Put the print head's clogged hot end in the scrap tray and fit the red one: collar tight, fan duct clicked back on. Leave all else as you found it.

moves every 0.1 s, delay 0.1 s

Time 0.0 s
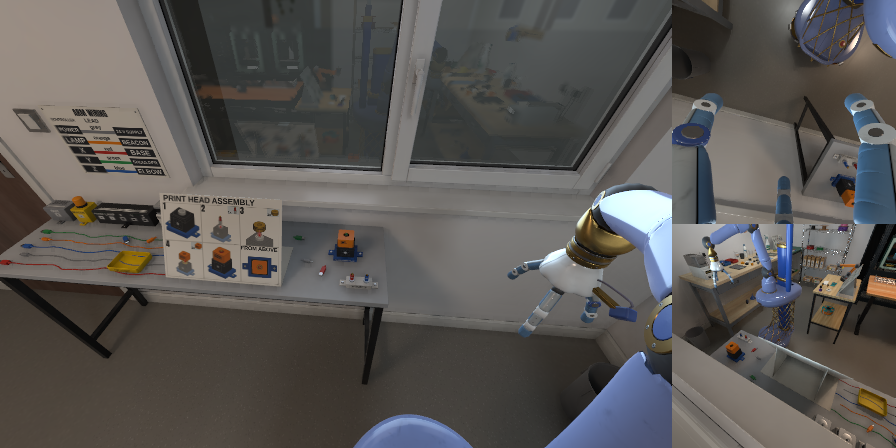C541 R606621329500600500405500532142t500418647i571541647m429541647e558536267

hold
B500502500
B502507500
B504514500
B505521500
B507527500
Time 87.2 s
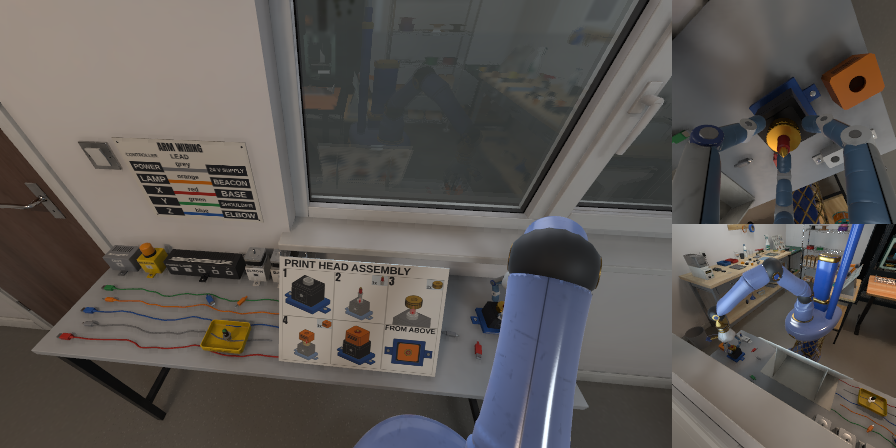C541 R622669358500600499546500411048t500468646i527516646m472516646e571566310

R499500500501441500500
R500500500500440500500
R500499500500440500500
R500499500500441500500
R500500499500440500500
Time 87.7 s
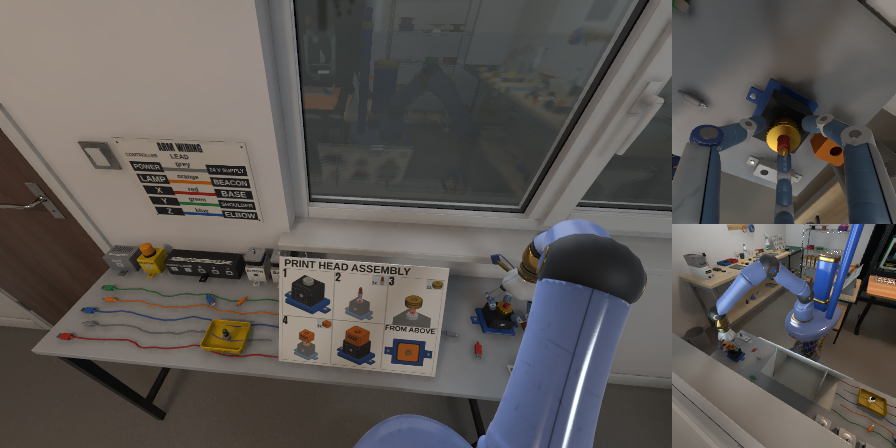C541 R622669358500600500600500500048t500468646i527516646m472516646e578564305

R500500500500440500500
R500500500500441500500
R500499500500441500500
R500500500500440500500e517502488
R500500500500440500500
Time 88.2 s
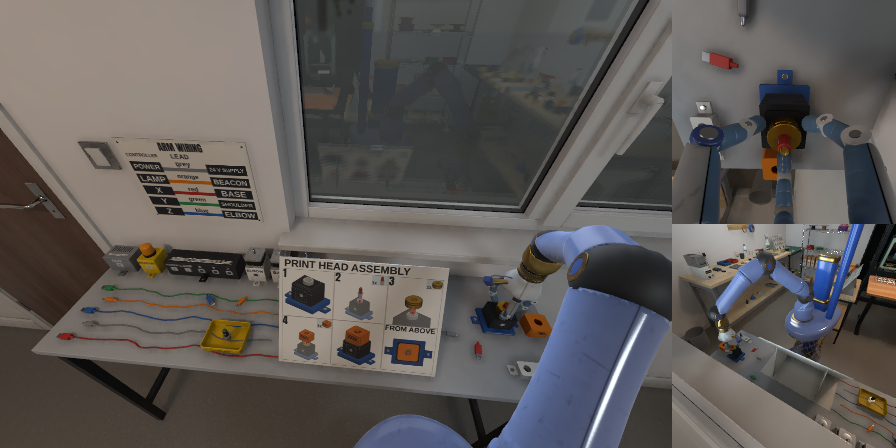C541 R622669358501600500546500589048t500468646i527516646m472516646e584564300

R501500499500441500500
R500499500500441500500
R500499500500441500500
R500500500501440500500
R500500500501441500500
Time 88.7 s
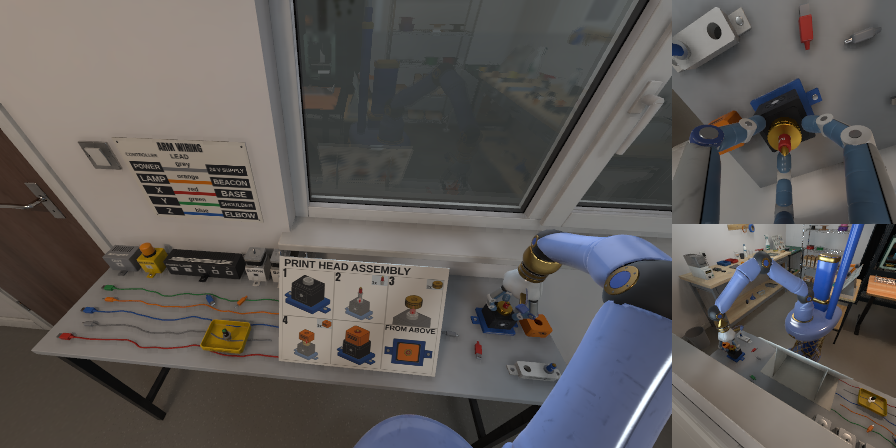C541 R622669358500600500442500581048t500468646i527516646m472516646e592565295

R500500500500441500500
R500500500500440500500
R500500500500440500500
R500499499501441499500t500501500i499499500m501499500
R500500500501441500500t500507498i491495497m509494497
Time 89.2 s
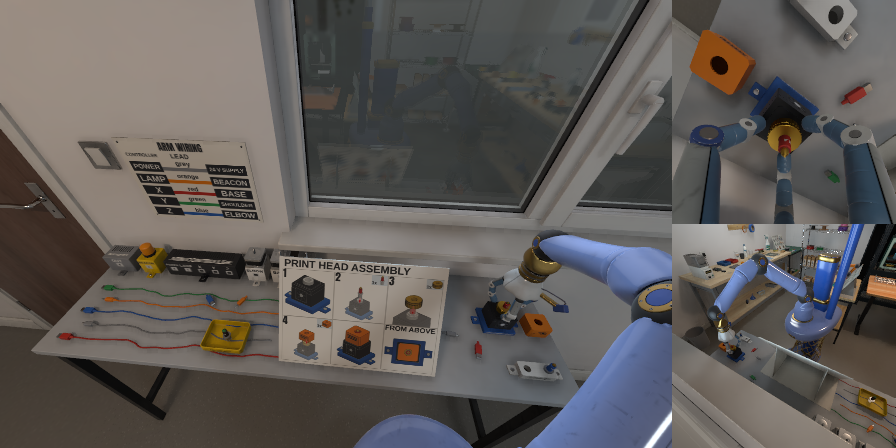C541 R622669358500600500401500485048t500468646i527516646m472516646e600569290

R500500500500440500500t500501500i498499500m502499500
R500500500500440499500t500508498i490494497m510494497
R500500499501454499500t500514495i483490492m517490492
R500500500501477500500t500525489i471483483m529483483
Rt500526487i469481478m533482478
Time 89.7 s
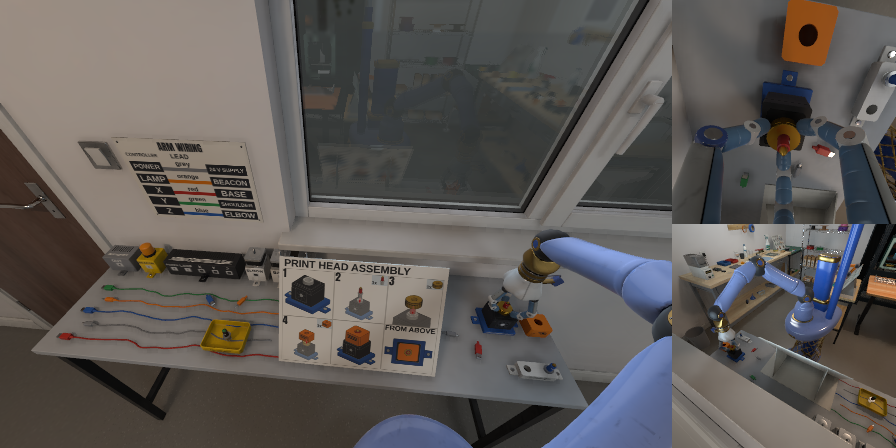C541 R622669358500600500461500408033t500475644i520512644m478512645e606573286

hold
R500500500500513500500t500524487m532482478
R500500500499537501500i472481479
R500500500499554501500e491494507
R501500500499560500500i471482479
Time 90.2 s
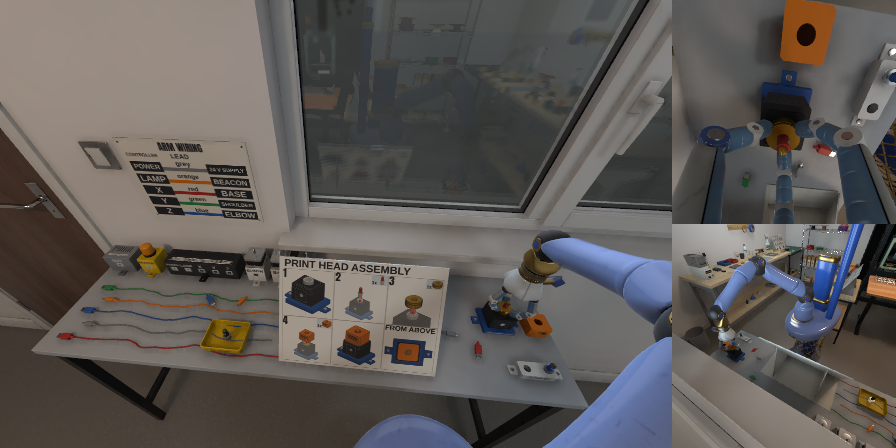C541 R622669358500600500445500416029t500477644i519512644m480512644e605572287

R501500500499560500500
R501500500500560500500
R501500500500560501500
R501500500500560501500
R501500500499560501500
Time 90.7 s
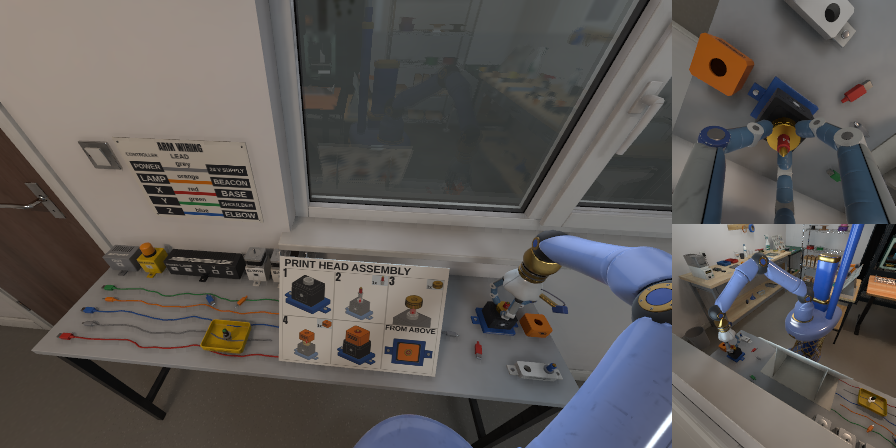C541 R622669358500600500400500499029t500478644i519512644m480513644e598567291

R501500500499560500500
R501500500500559500500
R501500500500559500500
R501501500500560501500
R501501500500560501500
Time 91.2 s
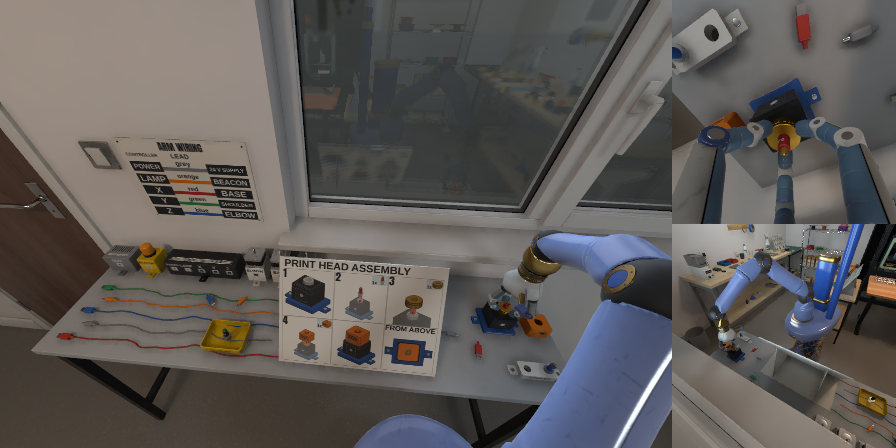C541 R622669358500600500463500593029t500477644i519511644m481513644e590565296

R501500499500560500500t500523488i469482478m529480478
R501501499500560500500
R501501499500560500500
R501501499500560500500e490500508
R501501500499560500500
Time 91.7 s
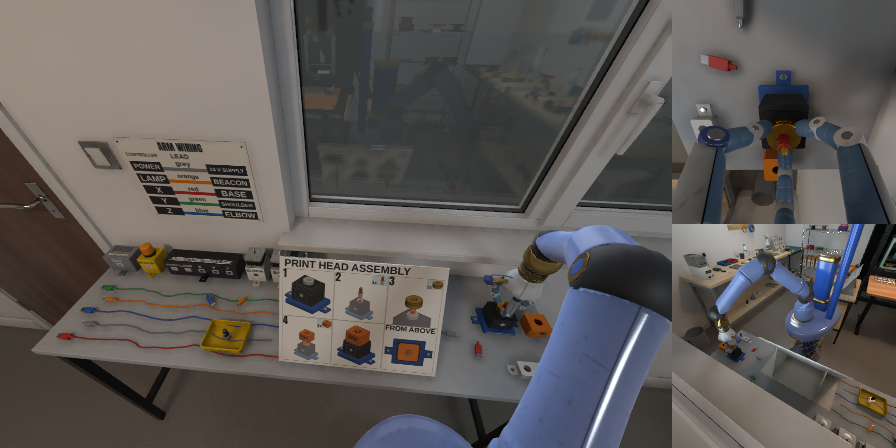C541 R622669358500600500558500582029t500477644i519511644m481513644e583564301

R501501499500560500500
R500501499500559500500
R500501499500559500500
R500501500499560500500
R500501500499560500500t500524487i469483478m529480479
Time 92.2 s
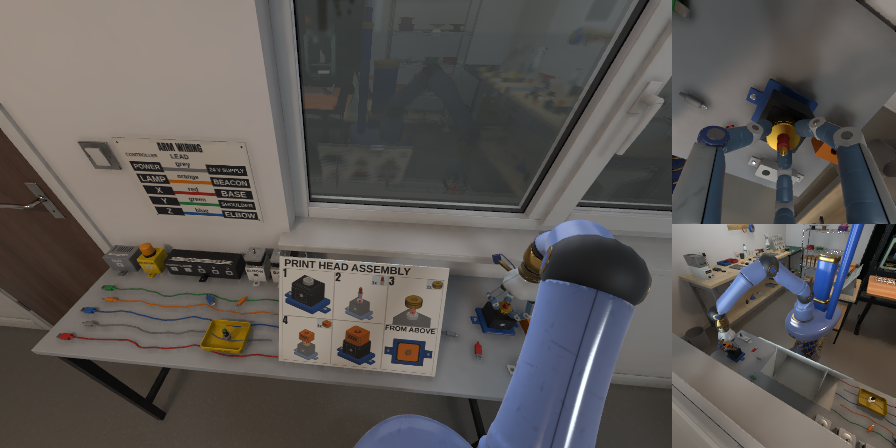C541 R622669358500600500597500476029t500477644i519511644m481512644e577564306

R500501500500560500500
R500501500500560500500
R500501500499560500500
R500501500499559500500
R500501500499559500500
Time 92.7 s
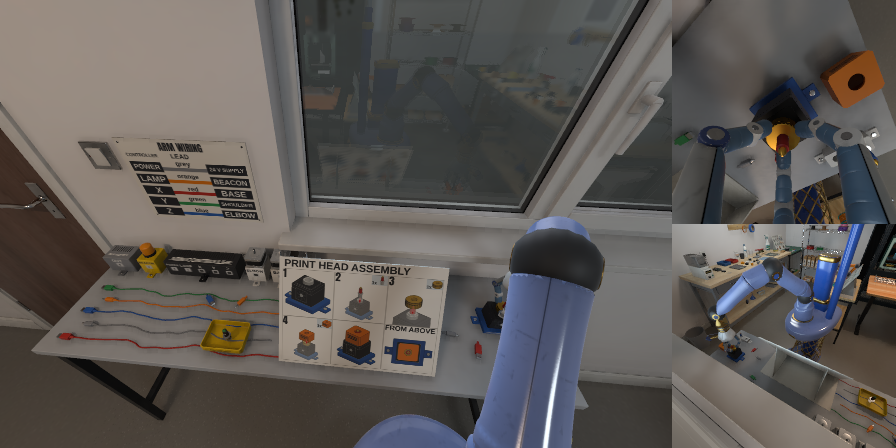C541 R622669358499600500522500402029t500477644i518512644m480511644e570567311

R500501500499560500500
R501501500499547500500
R501501500500523500500
R501501500500507500500i469485478m528477478
hold
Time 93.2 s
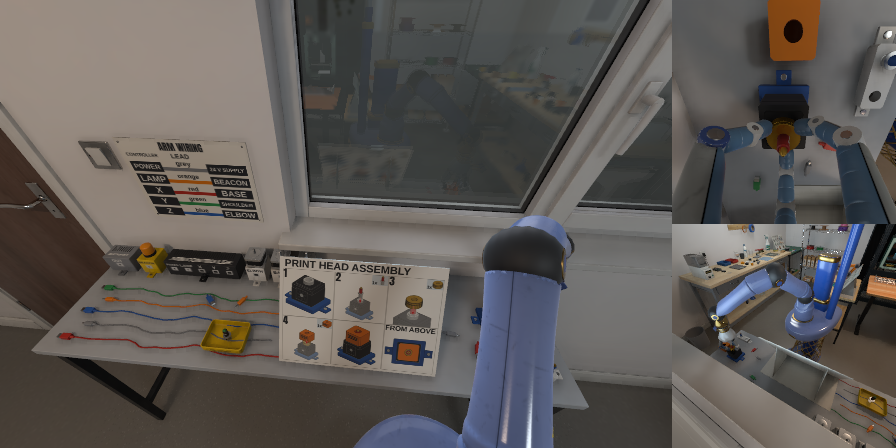C541 R622669358500600500441500419029t500477644i520509644m482514644e565569315

Ri468487478m526475478
Rt500512494i482493491m515487491
Rt500499500i499500500m501500500
Ri501500500m499500500
Rt500499500i501500500m499500500
Rt500499500
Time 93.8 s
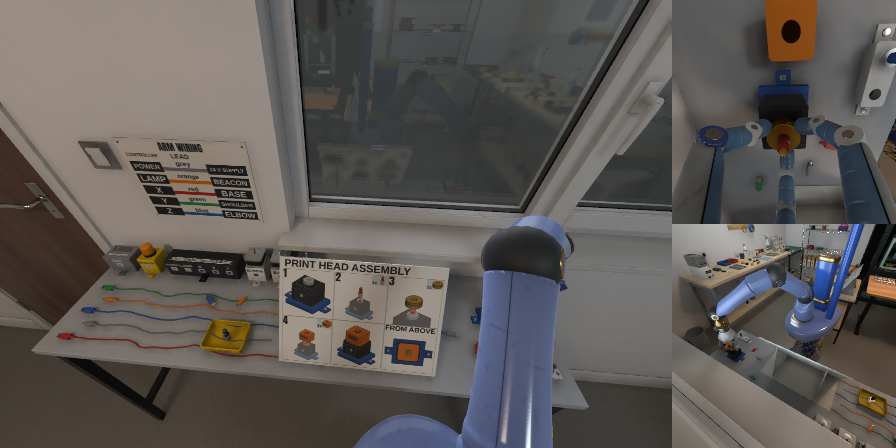C541 R622669358500600500440500420033t500475644i521510644m481516645e564569315

hold
hold
R500488500500498500500t500494501i506504501m495502500
R502476500500495500500t500484502i514510502m486505501
R508471498500489500500t500479502i518513502m477508501
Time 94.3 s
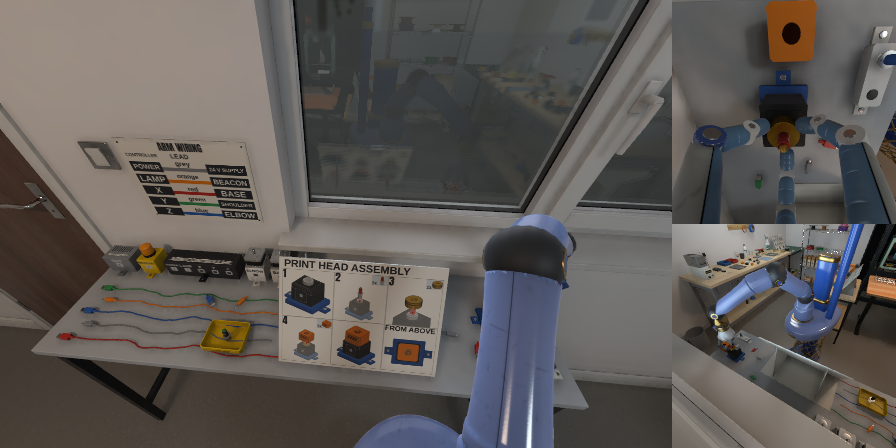C541 R622666358500600500441500419040t500471645i524511645m478517645e564569315

R516475497500484500500t500481501i517512501m481508501
R530485494500480500500t500490500m488505500
R542495492500478500500t500496500i505504500m496502500
R547507491500478500500t500499500
R543516492500479500500
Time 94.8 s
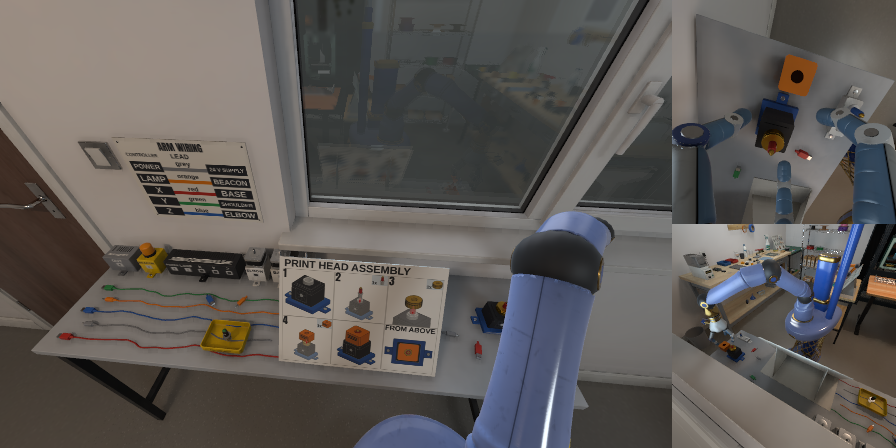C541 R637658355499600500471500404083t500451646i543525646m457525646e572568311

R532527494501485499500
R520535496501491499500
R509532498
R502523499
R500511500
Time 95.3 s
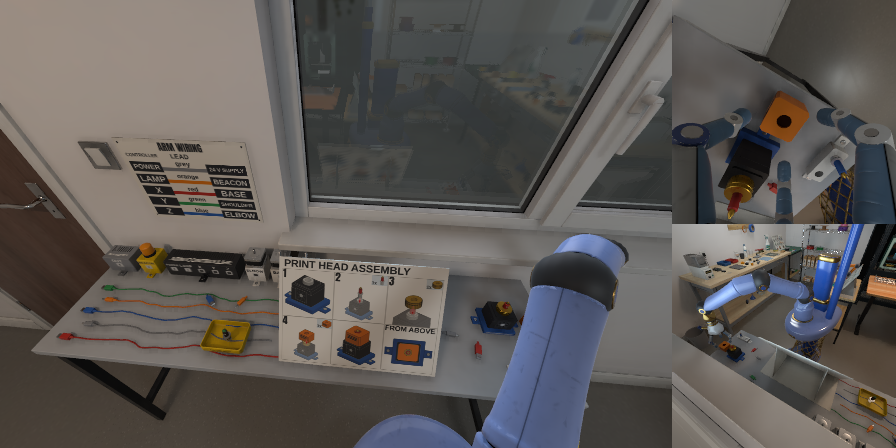C541 R649673353500600500491500400083t500451646i543525647m457525646e585579312

R499503500500499500500
hold
R500500500500500500500
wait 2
R500508501t500502500i498498500m502498500
R500516502500499500500t500505500i494496500m506496500
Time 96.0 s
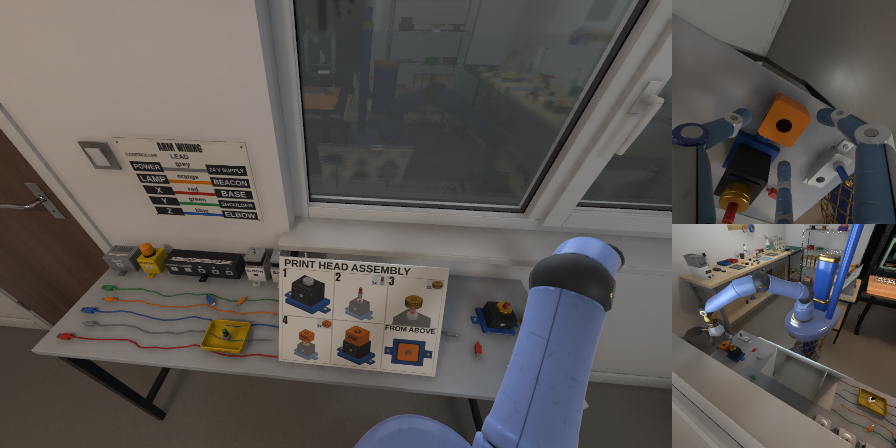C541 R649674353500600500491500400083t500451646i543525647m457525646e586581313

R501520502t500502500i498499500m502499500
R500519501t500506499i493496499m507496499
R500516500t500499500i501501500m499501500
R500511500
R500506500
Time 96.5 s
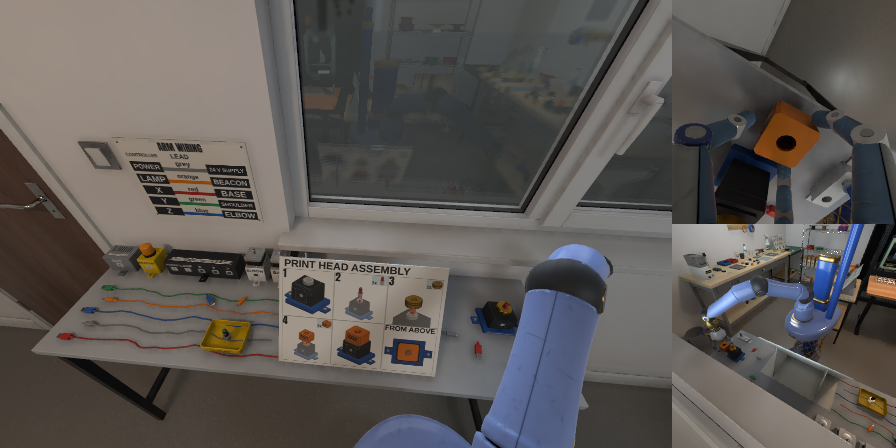C541 R649683354500600499492499400072t500455646i538522646m462522646e587586314

Ri502501500
hold
hold
Rt500506500i495497500m505497500
Rt500511500i490494500m510494500
Rt500512500i490494500m510494500
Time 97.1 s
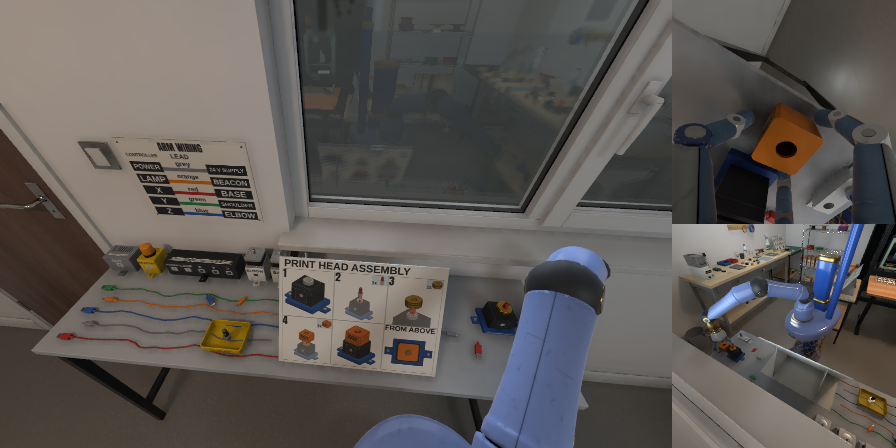C541 R649685354500600500492500400073t500456646i539522647m462522646e588587315

hold
Rt500504499i491496498m509496498
Rt500513495i477488491m523488491
Rt500524489i463481481m536481481
Rt500526488i461480479m539481479
Rt500524489i462481480m538482480
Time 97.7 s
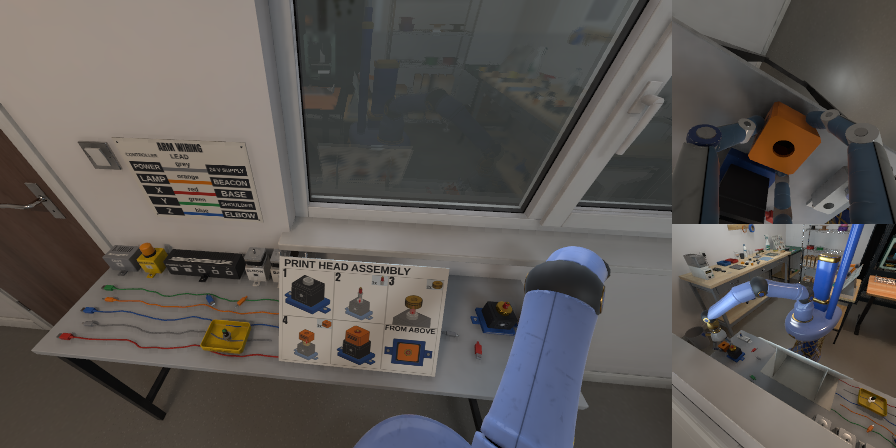C541 R649685354500600500492500400056t500468645i534517646m466516645e588587315

Rt500523490
hold
Ri461482480
hold
R500495500
R500488500
R500477500
R499467499
